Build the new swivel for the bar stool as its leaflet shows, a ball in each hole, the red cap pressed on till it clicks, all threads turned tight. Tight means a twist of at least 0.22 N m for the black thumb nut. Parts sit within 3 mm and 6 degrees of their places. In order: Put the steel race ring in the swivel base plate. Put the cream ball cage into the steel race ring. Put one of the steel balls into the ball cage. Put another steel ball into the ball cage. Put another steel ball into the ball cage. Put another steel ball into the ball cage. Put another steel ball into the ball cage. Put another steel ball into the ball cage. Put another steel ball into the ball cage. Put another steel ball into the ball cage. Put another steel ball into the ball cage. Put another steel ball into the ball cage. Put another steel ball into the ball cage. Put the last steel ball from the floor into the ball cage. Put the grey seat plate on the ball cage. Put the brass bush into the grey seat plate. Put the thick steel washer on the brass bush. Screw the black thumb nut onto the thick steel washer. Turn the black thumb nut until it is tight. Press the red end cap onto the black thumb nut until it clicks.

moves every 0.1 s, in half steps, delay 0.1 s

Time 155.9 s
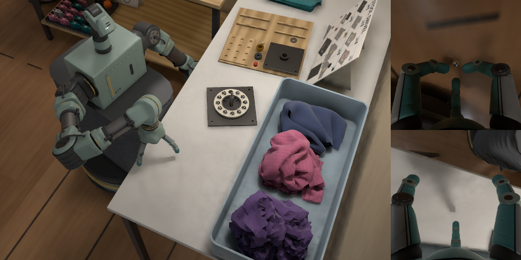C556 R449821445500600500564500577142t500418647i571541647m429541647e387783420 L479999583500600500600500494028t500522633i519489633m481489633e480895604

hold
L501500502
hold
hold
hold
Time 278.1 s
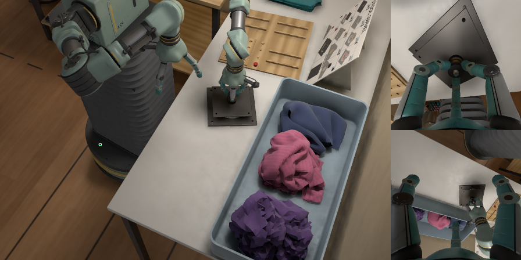C556 R471748469500600500556500583142t500418647i571541647m429541647e411710438 L523812496500600499473500404025t500520646i518491645m481489646e523736565

L495496506502562499500
L495496506500554500500m525517484
L495496506500552500500
L497496507501552502500
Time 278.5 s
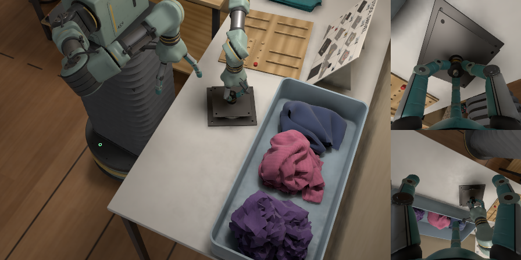C556 R471748469500600500556500583142t500418647i571541647m429541647e411710438 L523812496500600499441500419025t500520646i518491645m481489646e523735565

L497496507503552501500
L497496507502552499500
L497496507500552500500
L497496507500552500500i476510486m524518484
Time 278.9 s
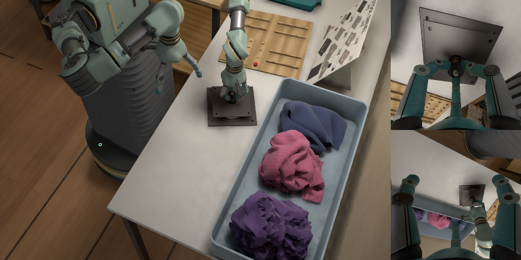C556 R471748469500600500556500583142t500418647i571541647m429541647e411710438 L523812496500600500418500442025t500520646i518491645m481489646e523734565

L497496507500552500500
L497496507500552500500
L497496507500552500500
L497496507502552499500
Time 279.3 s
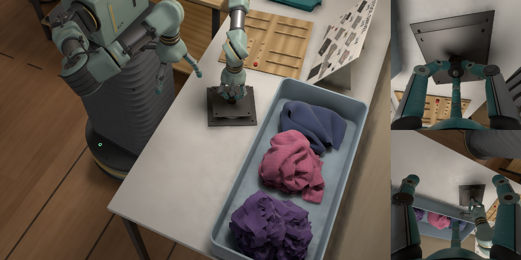C556 R471748469500600500556500583142t500418647i571541647m429541647e411710438 L523812496500600499404500471025t500520646i517490645m480490646e523733565

L498496508502550499500
L498496508500550500500
L498496508500552500500
L500496507500552500500
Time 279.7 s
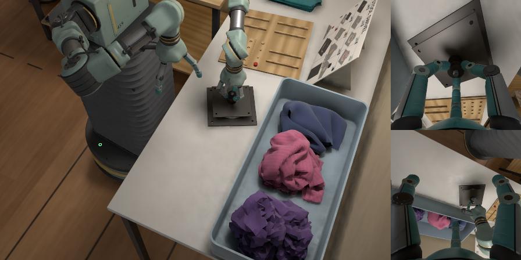C556 R471748469500600500556500583142t500418647i571541647m429541647e411710438 L523812496500600499400500502025t500520646i517489645m480490646e522732565

L500496507502552499500i478513486m526517483
L500496507502552499500
L500496507500552500500
L500496507500552500500
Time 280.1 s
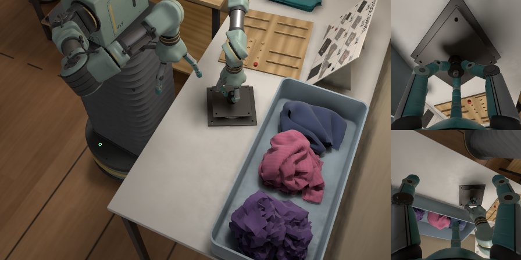C556 R471748469500600500556500583142t500418647i571541647m429541647e411710438 L522812496500600500406500533026t500520646i516489645m479491646e522732564

L500496507500552500500
L502496506502550499500i480515486m528514483
L502496506500540500500i481517486
L502496506500530500500i481519486m529510484
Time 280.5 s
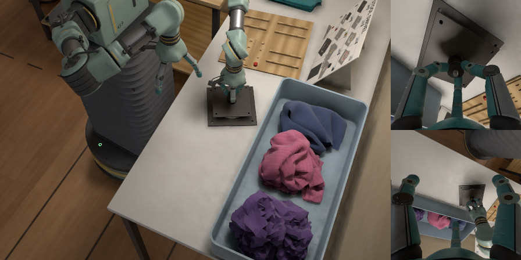C556 R471748469500600500555500583142t500418647i571541647m429541647e412710438 L522812496500600500420500559025t500519646i514485645m478495646e522731564

L501494504500522500500i482521486m529508484
L501494504500518500500
L501494504499518498500i483523486m529506485
L501494504499518498500i483524485m530505484
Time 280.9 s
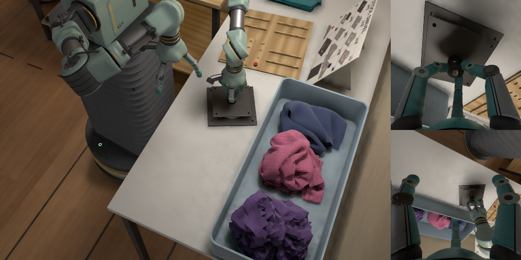C556 R471748469500600500555500583142t500418647i571541647m429541647e412710438 L523812496500600500427500569025t500519646i515485645m479495646e522731564

L499496503499518498500
L499496503500518500500i484525485m530503485
L499496503500518500500
L499496503500518500500t499479489i485527485m531502485
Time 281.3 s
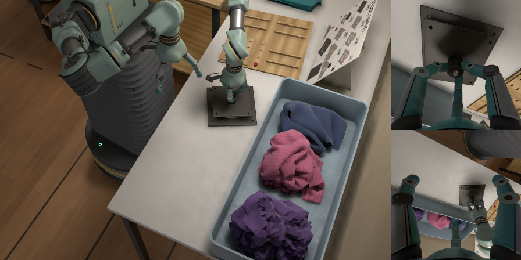C556 R471748469500600500555500583142t500418647i571541647m429541647e411710438 L523812496500600500435500576025t500519646i515485645m479495646e522731564

L499496503500520500500
L499496503500518500500t499479489i485528484m531501484
L499498503500500500500
Lt499479489i485528484m531500485
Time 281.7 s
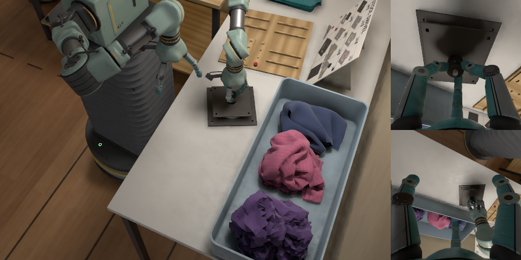C556 R471748469500600500555500583142t500418647i571541647m429541647e411710438 L523812497499600500441500580025t500519646i516486645m480495646e522731564

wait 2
Lt499479489i484529484m530500485
Lt499481490i482525485m527503486
L497496502499502498500t500491496i491510495m511503495
L497494502499500498500t500501500i500499500m499500500
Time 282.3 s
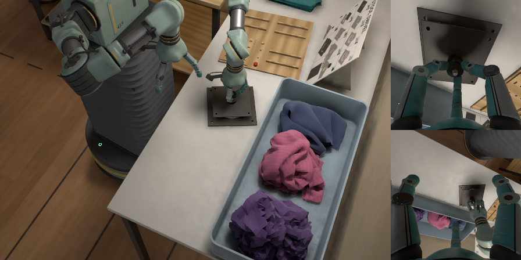C556 R471748469500600500555500583142t500418647i571541647m429541647e411710438 L523812497499600500438500578025t500520646i518487646m481494646e522731564

L497484502t500502500i501499500m499499500
L499470503t500503500i503499500m499498500
L501450509500498500500t500503500i504499500m499497500
L506436515500494500500
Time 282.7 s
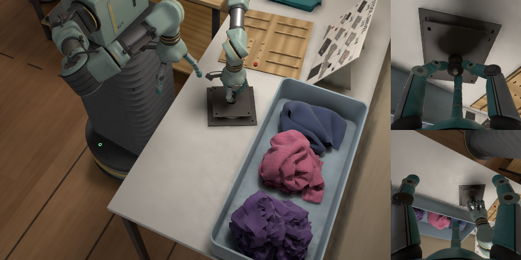C556 R471748469500600500556500583142t500418647i571541647m429541647e411710438 L523809496500600500438500578030t500523646i519485646m478493646e522728565

L514444531500484500500t500503500i501501500m499497500
L524464546500474500500i501502500m499497500
L532488561500464500500m500497500
L535502566500460500500t500501500i501501500m500497500
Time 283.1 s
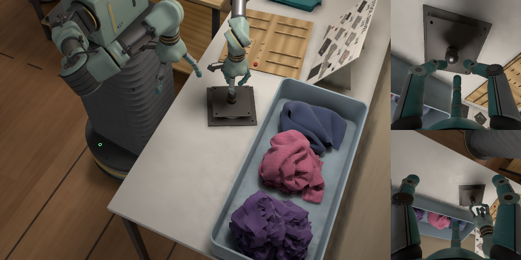C556 R471748469500600500555500583142t500418647i571541647m429541647e411710438 L526801502500600500430501571035t500526646i522486646m477490646e524723572

L534510564500458500500
L531514563500458500500
L531514563500458500500
L531516563500460500500
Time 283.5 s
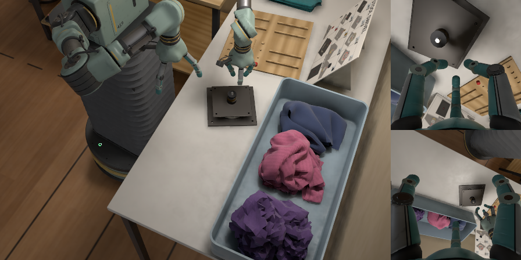C556 R471748469500600500555500583142t500418647i571541647m429541647e411710438 L532803513500600500414501551036t500526646i522486646m477487646e528724582

L534516564500460500500
L533516562501460502500
L533516562501458502500
L533516562500458500500
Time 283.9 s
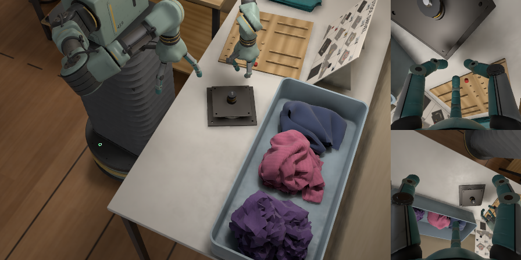C556 R471748469500600500555500583142t500418647i571541647m429541647e411710438 L538806523500600500404500528036t500526646i522486646m477487646e531726592

L533516562500458500500
L533514562500458500500
L533516562500460500500
L532516561500460500500
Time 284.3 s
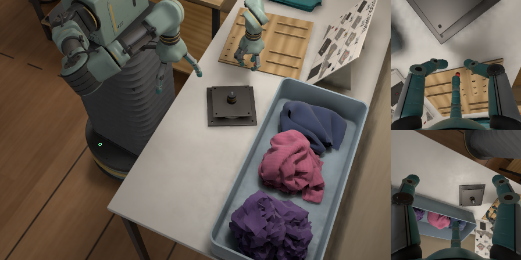C556 R471748469500600500555500583142t500418647i571541647m429541647e411710438 L544809534500600500400500502036t500526646i522486646m477487646e533728602

L532522561500460500500
L529526557500458500500
L525536551502464499500
L520544540502474499500
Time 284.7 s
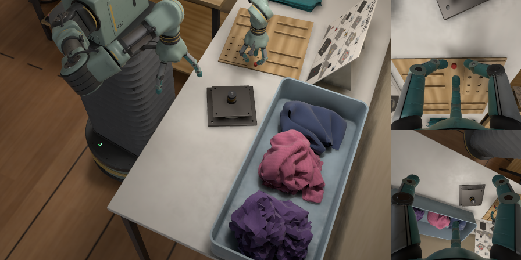C556 R471748469500600500555500583142t500418647i571541647m429541647e411710438 L550814545500600500403500478036t500526646i522486646m477487646e533732610

L511544524500486500500
L503536512
L499522503
hold
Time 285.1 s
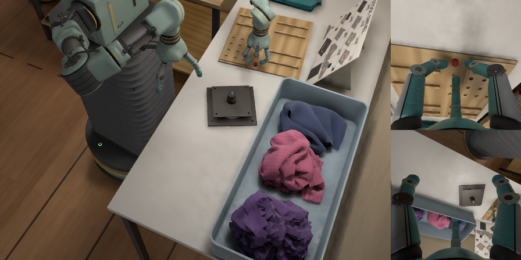C556 R471748469500600500555500583142t500418647i571541647m429541647e411710438 L552821549499600500405499469036t500526646i522486646m477487646e534736612

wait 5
L497498499
hold
hold
hold
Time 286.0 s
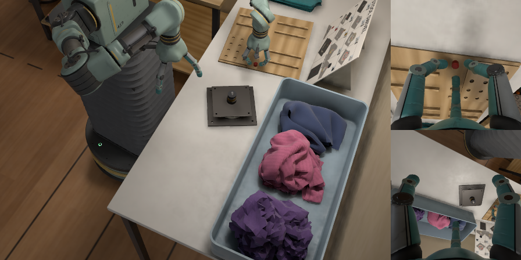C556 R471748469500600500555500583142t500418647i571541647m429541647e411710438 L552822548500600500405500469036t500526646i522486646m477487646e534737612

L498508501
L500518500
L500524500
L500520500
L498510501
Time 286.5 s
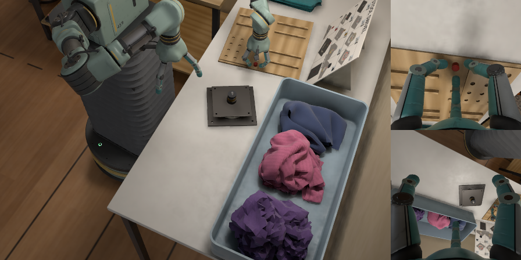C556 R471748469500600500555500583142t500418647i571541647m429541647e411710438 L552826548500600500405500469036t500526646i522486646m477487646e534739611

hold
hold
hold
L498498501
Lt500496500i498502500m503501500
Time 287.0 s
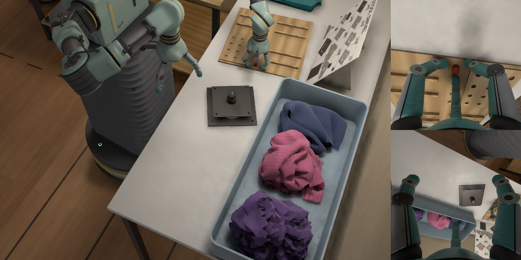C556 R471748469500600500555500583142t500418647i571541647m429541647e411710438 L552827548500600500405500469036t500526646i522486646m477487646e534739611

Lt500495500m504502500
hold
Lt500495500i497502500m503502500
Lt500495500m503502500
Lm503502500
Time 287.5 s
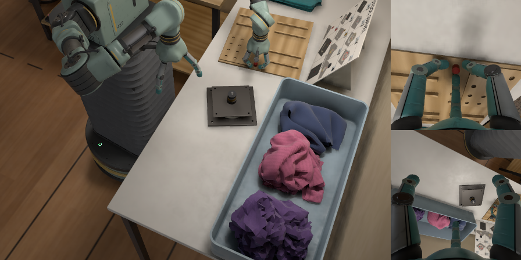C556 R471748469500600500555500583142t500418647i571541647m429541647e411710438 L552827548500600500405500469027t500520646i520488646m481489646e534739611

Lt500495500i497502500m504502500
Lt500495500
Li497502500m504502500
Lt500495500i497502500m504502500
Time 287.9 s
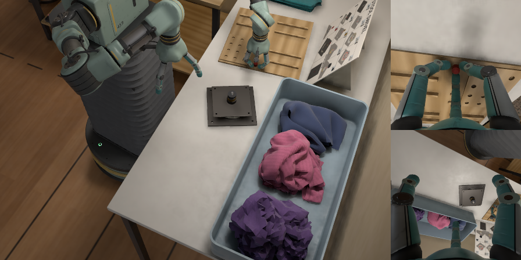C556 R471748469500600500555500583142t500418647i571541647m429541647e411710438 L552827548500600500405500469018t500515647i517490646m485491646e534739611

Lt500495500m504502500
Lt500501500i497502501m499500500
Lt500501500i497502501
Lt500499499i501500500m501501499
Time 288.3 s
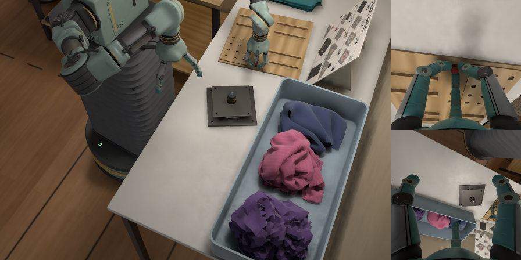C556 R471748469500600500555500583142t500418647i571541647m429541647e412710438 L552827548500600500405500469015t500513647i514492647m486491647e534739611

Lt500493497i496502497m507504497
Lt500488495i492505494m512507494
L498496501t500490496i491505495m511507495
L497484499
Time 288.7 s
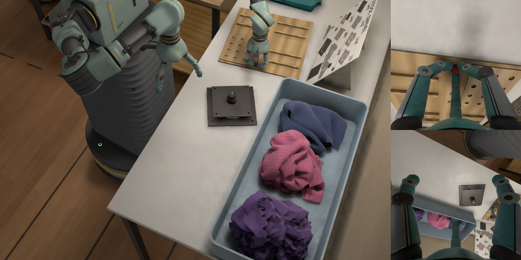C556 R471748469500600500555500583142t500418647i571541647m429541647e412710438 L552827548500600500405500469012t500511646i513492646m487492646e534739611

L497466495
L485442479
L472428456
L457428430
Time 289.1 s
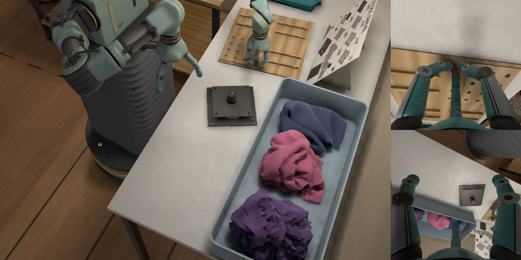C556 R471748469500600500555500583142t500418647i571541647m429541647e412710438 L551821546500600500405500469012t500511647i513492646m487492647e534735609

L449438414
L443448403
L441452400
L438456399
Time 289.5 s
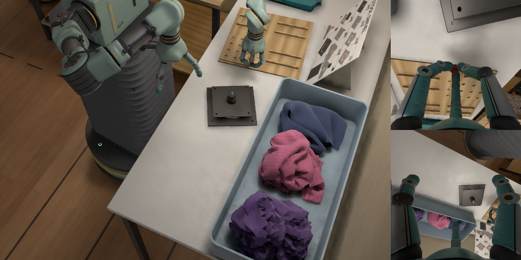C556 R471748469500600500555500583142t500418647i571541647m429541647e412710438 L543810531500600500405500469012t500511647i513492646m487492647e532729596

L438454399
L438454399
L441456400
L442464404
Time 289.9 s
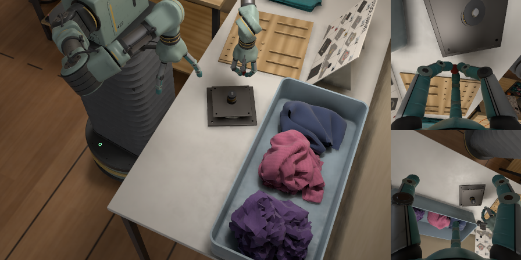C556 R471748469500600500555500583142t500418647i571541647m429541647e412710438 L532803513500600500405500469012t500511647i513492646m487492647e528726579

L447476412
L459498433
L471520454
L485530479
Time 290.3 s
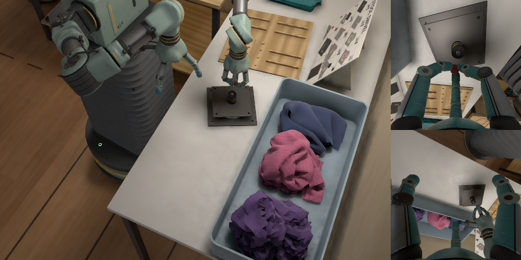C556 R471748469500600500555500583142t500418647i571541647m429541647e412710438 L524800498500600500405500469012t500511647i513492646m487492647e522726566

L493528493
L498516501499500498500i493505496m510508494
hold
hold
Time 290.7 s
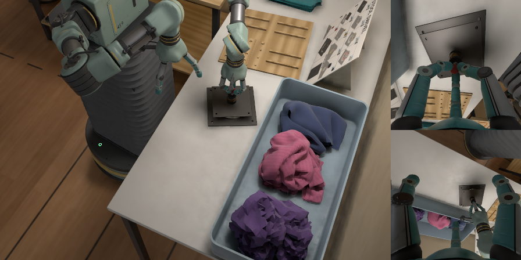C556 R471748469500600500555500583142t500418647i571541647m429541647e412710438 L523805496500600500405500469012t500511647i513492646m487492647e522729565

hold
hold
hold
L501496504
L502496506
